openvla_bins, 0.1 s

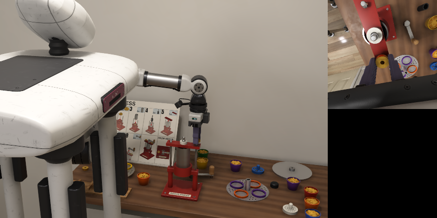R 130 120 1585, -1 95 32, 30 -31 90, 26. Base. Camera 874, 1 -94 -33

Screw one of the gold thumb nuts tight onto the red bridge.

128 128 129 128 161 139 1 128 128 128
